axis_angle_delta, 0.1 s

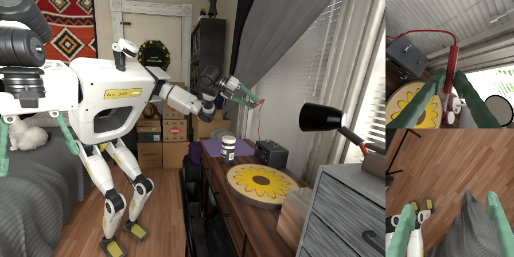R 497 -442 1021, 0 0 -100, 0 -100 0, 124. L 760 303 1108, 78 40 -48, 62 -36 70, 14. Camera 1019 -537 1225, -57 77 -29, 80 60 3

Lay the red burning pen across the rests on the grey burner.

right position: 0.0 0.0 0.0; rotation: -0.93 -0.38 0.05 0.1
left position: -2.3 3.5 -0.9; rotation: -0.68 -0.51 0.53 19.9; gripper: 0.8
